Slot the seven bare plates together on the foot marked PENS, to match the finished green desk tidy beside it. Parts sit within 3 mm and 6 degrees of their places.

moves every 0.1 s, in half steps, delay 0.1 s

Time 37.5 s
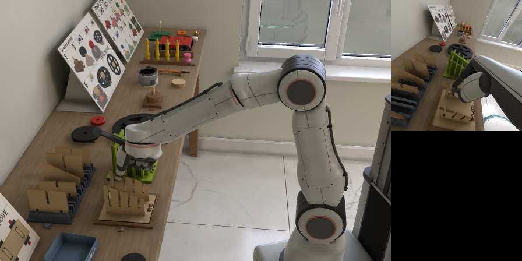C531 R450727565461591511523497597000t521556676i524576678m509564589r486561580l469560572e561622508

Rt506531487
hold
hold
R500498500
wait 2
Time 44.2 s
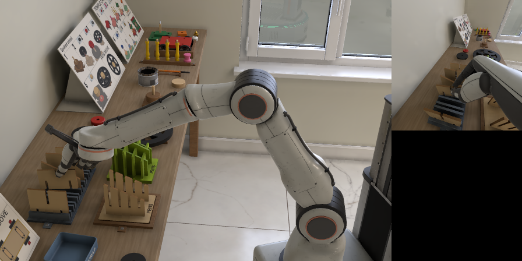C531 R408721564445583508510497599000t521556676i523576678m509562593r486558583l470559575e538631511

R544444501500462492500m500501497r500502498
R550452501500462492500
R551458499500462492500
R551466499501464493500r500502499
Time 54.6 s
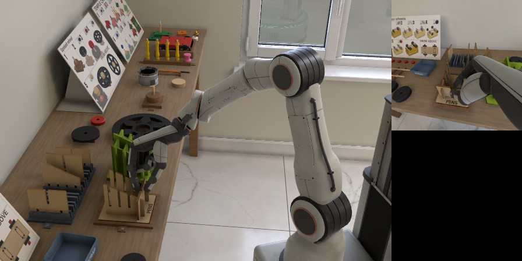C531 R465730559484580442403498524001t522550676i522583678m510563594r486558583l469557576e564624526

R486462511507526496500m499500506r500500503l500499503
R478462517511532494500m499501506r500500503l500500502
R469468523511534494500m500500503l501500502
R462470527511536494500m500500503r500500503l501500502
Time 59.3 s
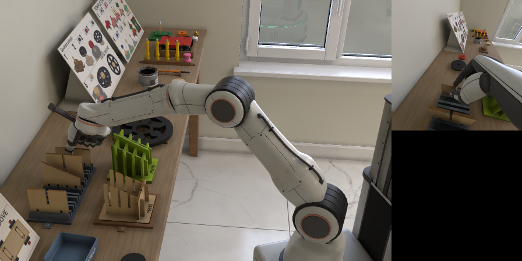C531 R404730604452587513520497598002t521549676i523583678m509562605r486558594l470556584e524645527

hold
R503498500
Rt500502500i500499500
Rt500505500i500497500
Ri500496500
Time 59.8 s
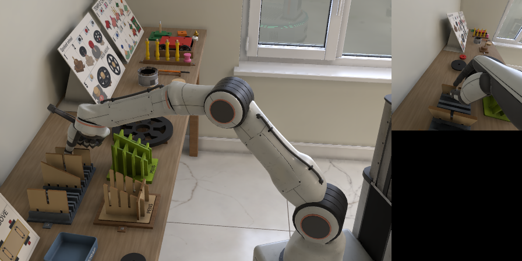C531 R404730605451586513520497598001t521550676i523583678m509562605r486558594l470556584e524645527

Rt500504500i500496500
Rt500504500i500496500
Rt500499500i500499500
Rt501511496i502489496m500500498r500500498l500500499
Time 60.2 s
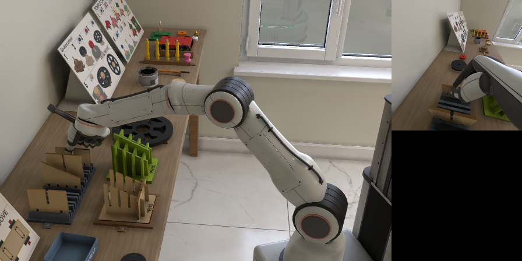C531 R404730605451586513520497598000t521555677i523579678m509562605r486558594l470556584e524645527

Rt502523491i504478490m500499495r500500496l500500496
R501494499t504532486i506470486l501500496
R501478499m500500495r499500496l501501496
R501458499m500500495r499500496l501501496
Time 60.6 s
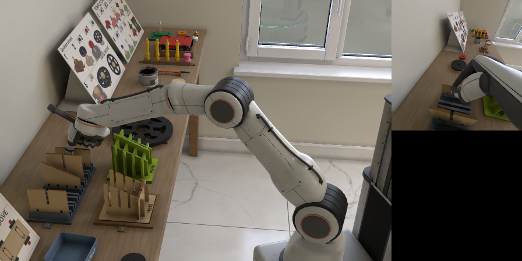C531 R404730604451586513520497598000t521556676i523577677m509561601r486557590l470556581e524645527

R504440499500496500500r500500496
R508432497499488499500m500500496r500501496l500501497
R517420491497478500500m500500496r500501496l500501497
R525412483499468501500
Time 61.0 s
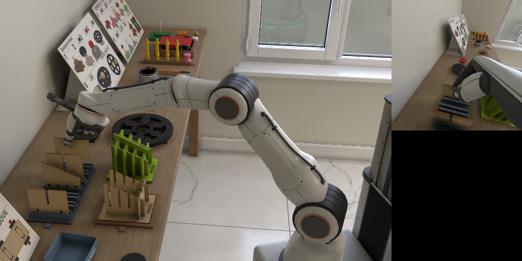C531 R405718604451587509514497599000t521557676i523577677m509562595r486558585l470557576e530639525

R535418473501462501500m500500496r500501496l500501497
R541434467500462500500
R546446464500462500500m500501497r499502498l500501498
R549454461499460501500
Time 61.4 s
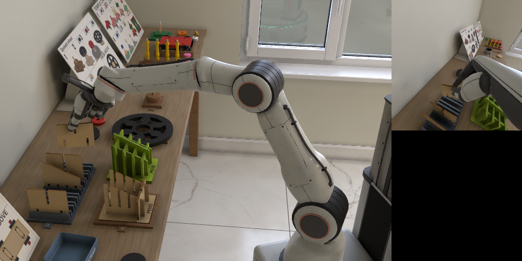C531 R412702597450587496487497599000t521557676i523577677m509562591r486559580l469559573e546629522

R552464458499462501500m500502498r499502499
R552470458497462500500
R552478458499464499500
R549482458499464499500
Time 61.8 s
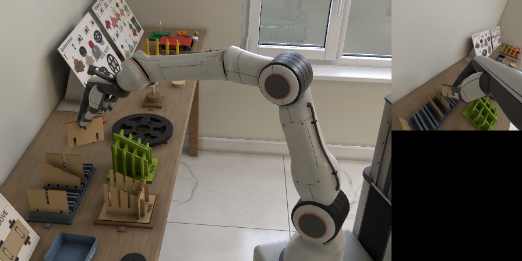C531 R422695588453586482460497592000t521557676i523577677m509565589r485561580l469559572e559623518

R549488456497464500500
R552492455497462500500
R552496453497462500500
R552498453497462500500
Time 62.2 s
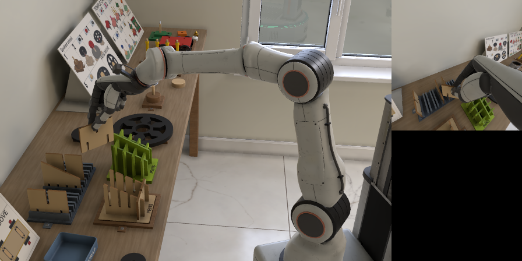C531 R433692578459586471437497578000t521557676i523577677m509565589r485561580l469559572e567621514

R552504453497460500500
R553508451497458500500
R552514450497460500500
R550518451499460499500
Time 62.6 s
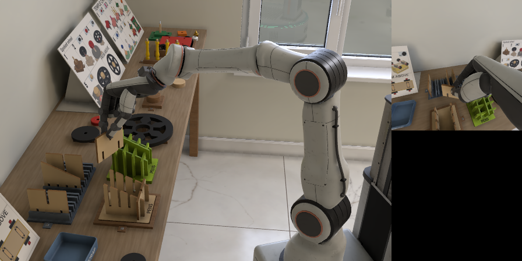C531 R445693567468586460418496557000t521557676i523577677m509565589r485561580l469559572e572620512

R546526456499460499500
R543534458497460497500
R535538464496464499500
R527538473496468499500
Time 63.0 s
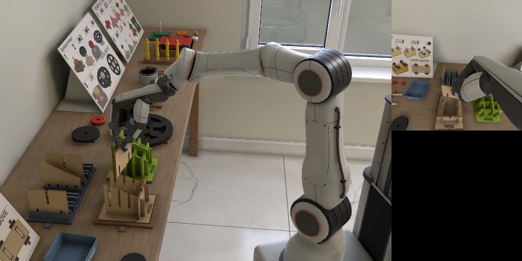C531 R455699558480586453405496532000t521557676i523577677m509565589r485561580l469559572e572620513

R517538483497478497500
R510534490
R506522494
R503508497
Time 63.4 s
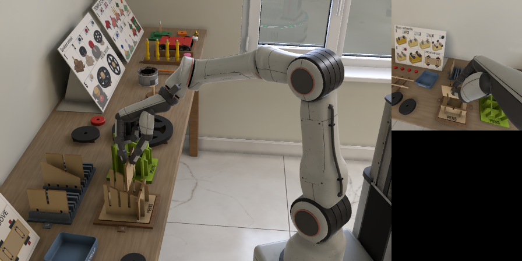C531 R458706555487586451402496520000t521557676i523577677m509565589r485561580l469559572e569621516

hold
hold
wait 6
R500500500
hold
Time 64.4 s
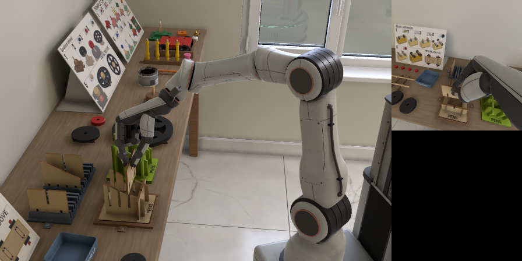C531 R458707555487586450402497520000t521557676i523577677m509565589r485561580l469559572e569621516

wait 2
R500500497
R500504497501502501500
R500508497503502500500
R501510499
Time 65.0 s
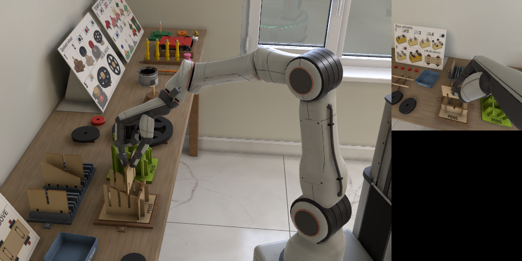C531 R458708554487586451402496520000t521557676i523577677m509565589r485561580l469559572e569621516

R501510499
R501510499
R501510499
R500510500
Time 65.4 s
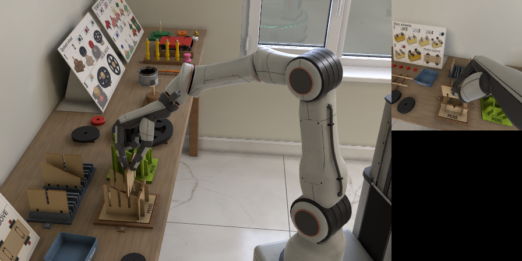C531 R458710554487586451402497520000t521557676i523577677m509565589r485561580l469559572e569621516

R500510500
R501510499
R501510499
R501510499
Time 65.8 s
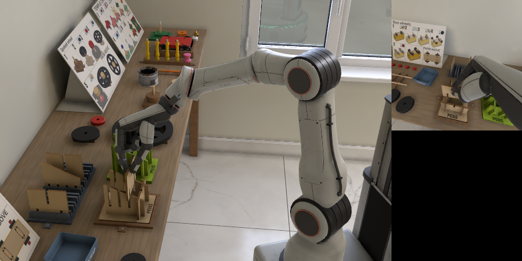C531 R458713554487586451402497520000t521557676i523577677m509565589r485561580l469559572e568621517

R501510499
R501510499
R501510499
R501508499
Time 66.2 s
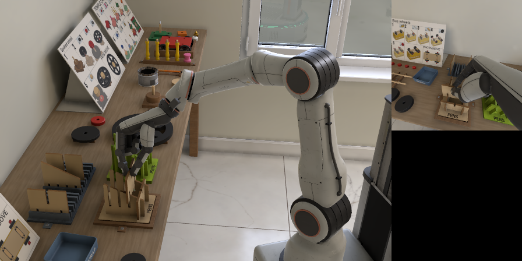C531 R458715554487586451402497520000t521557676i523577677m509565589r485561580l469559572e567622518

R500504500
hold
hold
hold
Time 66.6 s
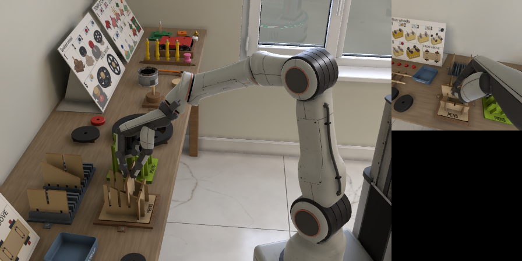C531 R458716554487586451402497520000t521557676i523577677m509565589r485561580l469559572e567622518

Rt505530487
hold
R501498499
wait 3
R501500499
R501502499
R501506499
R501510499
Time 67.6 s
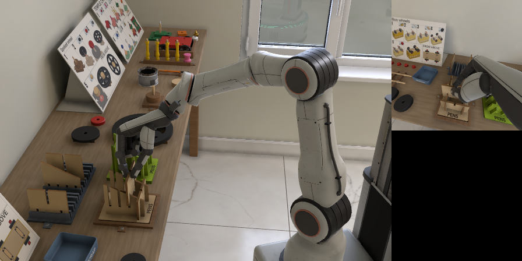C531 R458717554487586451402497520000t521557676i523577677m509565589r485561580l469559572e567622518

R501510499
R503510500
R503512500
R501512499
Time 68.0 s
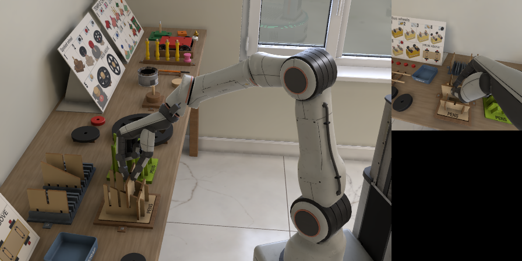C531 R458719554487586451402497520000t521557676i523577677m509565589r485561580l469559572e566622519

R501510499
R501510499
R500510500
R500510500
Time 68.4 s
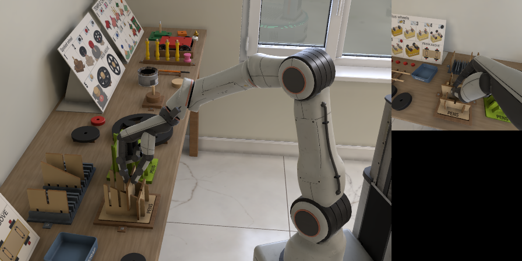C531 R458722554487586451402497520000t521557676i523577677m509565589r485561580l469559572e566622519

R501510499
R501510499
R501510499
R501510499
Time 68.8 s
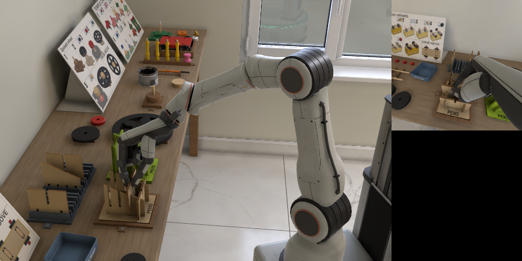C531 R458724554487586451402497520000t521557676i523577677m509565589r485561580l469559572e565622520

R501510499
R500510500
R501510499
R501510499
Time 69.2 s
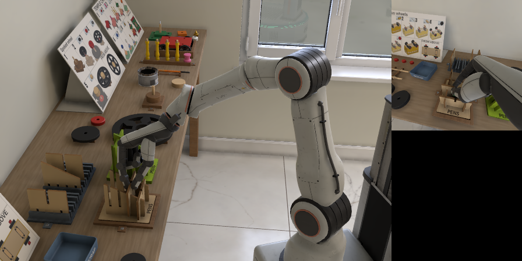C531 R458727554487586451402497520000t521557676i523577677m509565589r485561580l469559572e564623521

R501510499
R500510500
R501506499
R501502499
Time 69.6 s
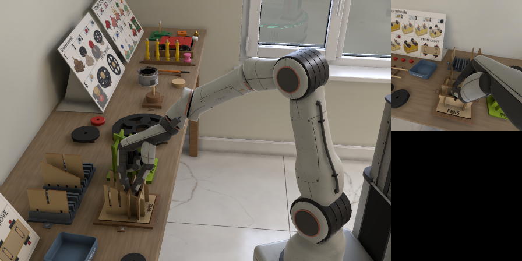C531 R458729554487586451402497520000t522557676i523577677m509565589r485561580l469559572e563623522

R501498499
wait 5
Rt503517494i503483493
Rt500502500i500498500
Rt500499500i500501500
Rt500499500i500501500
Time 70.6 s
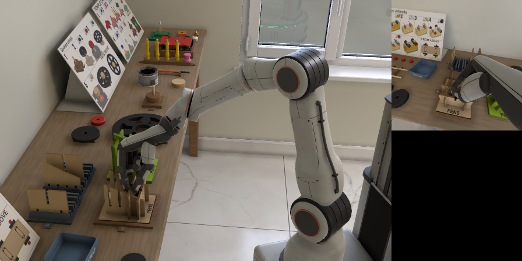C531 R458729554487586451402497520000t521555676i523578678m509565589r485561580l469559572e563623522

Rt500499499i500502499
Rt501499499
hold
hold
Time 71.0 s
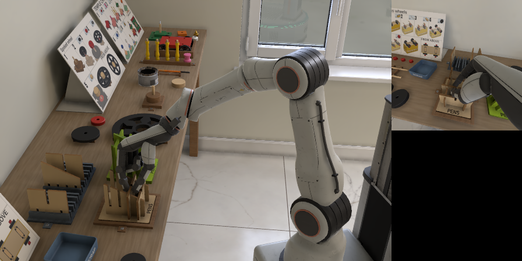C531 R458729554487586451402497520000t521554676i523580677m509565589r485561580l469559572e563623522

R501492499501502501500
R501476499501504501500
R500458497503508500500t499498501i499503501m500497516r501496514l501496512
R497452494510516498500t500502500i500499500m500497514r501497512l501496511
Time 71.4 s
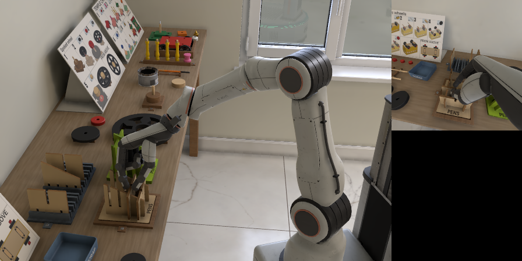C531 R458725554485587453403496524000t522553675i523581677m509563593r486559583l469558575e566622519

R491454492517524497500t500498501i500502501m499499513r500498511l501498509
R487458487518528496500t500497501m499500503
R481464488520530494500m500500502l501500501
R479472488520528494500
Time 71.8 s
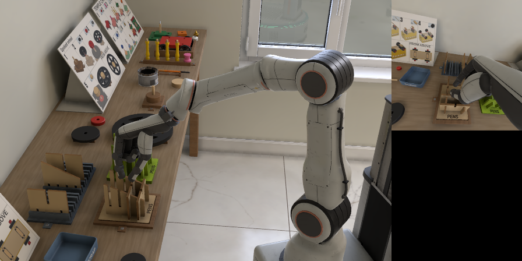C531 R456717553481592465408496539000t522551676i523583678m509562605r486557594l470555584e574620510

R479476488517524494500i499500500
R480482489513522496500
R479484490511520497500
R479488490510520496500
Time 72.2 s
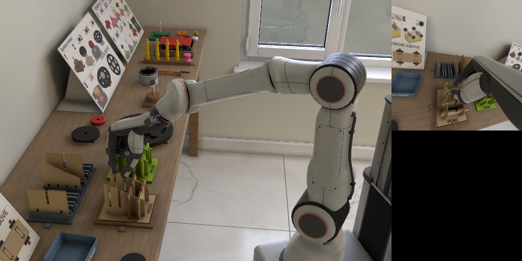C531 R451713552479596481418494556001t521550677i522583678m509561605r486557594l470555584e580619505

R477490489507520496500
R474492489507522496500
R474494489507524496500
R470496488504528496500
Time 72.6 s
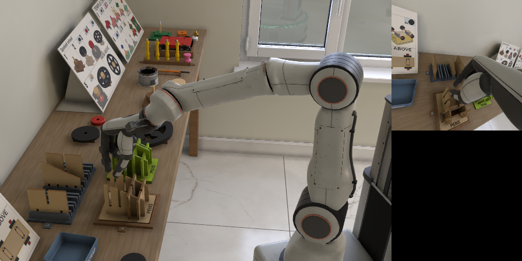C531 R446712550480597488426493567001t521550677i522583678m509561605r486557594l470555584e579619505

R464496488503532497500
R459498488500534500500
R456500488499536504500
R457504489496536507500
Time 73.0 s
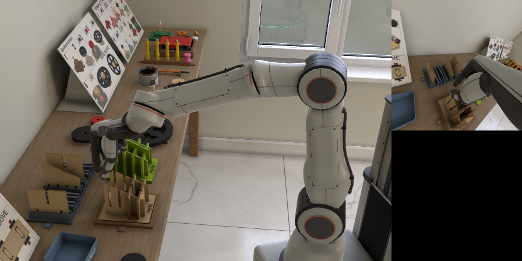C531 R438711548479598494444493583001t521550677i522583678m509561605r486557594l470555584e572620506

R457508489494536511500
R462510491492534514500
R465512491490532519500
R466512489492530523500
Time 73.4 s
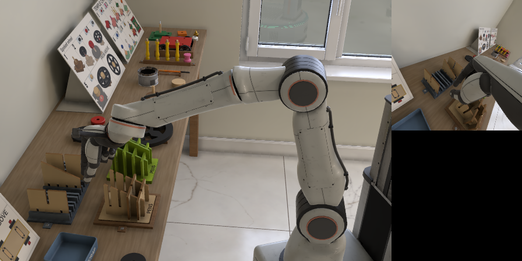C531 R428713546469595495468494595001t521550677i522583678m509561605r486557594l470555584e561622506

R467512491493530524500
R470512490493528524500
R472516492495526526500
R472518492495526528500
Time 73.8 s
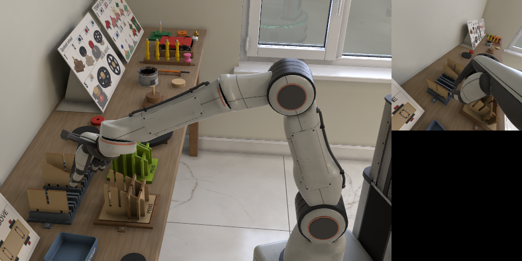C531 R420715544453588499490496599001t521550677i522583678m509561605r486557594l470555584e555623506

R473520493495526528500
R476520493498526528500
R477518495500524525500
R482516496499520521500
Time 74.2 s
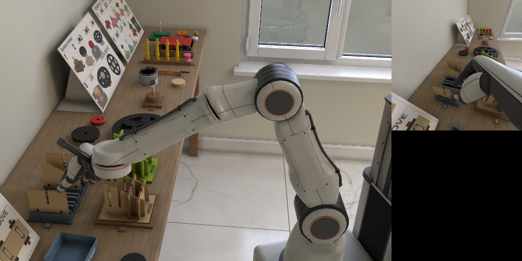C531 R413719543435575509512498599001t521550677i522583678m509561605r486557594l470555584e546627503

R486514497500516514500
R493510502500510508500
R497504500
hold
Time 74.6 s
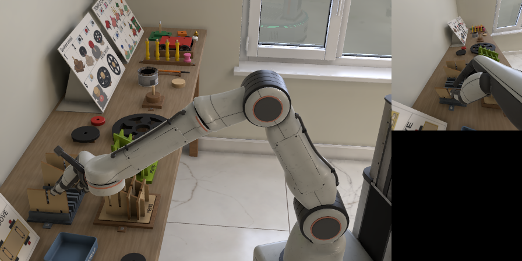C531 R410722543430570515520500598001t521550677i522583678m509561605r486557594l470555584e541629502

hold
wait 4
R503498503
hold
hold
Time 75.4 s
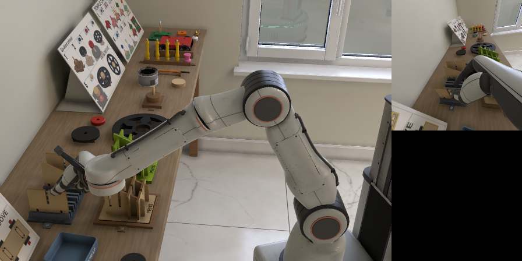C531 R410722543430570514520500598001t521550677i522583678m509561605r486557594l470555584e541629503

hold
R494504503500502500500
R487512507
R485516507
R487516504
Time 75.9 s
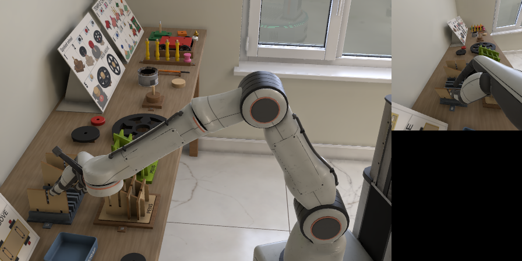C531 R409723544431571515521500598001t521550677i522583678m509561605r486557594l470555584e539630503

R486514503
R489510503
R494506503
R500500500500500500500
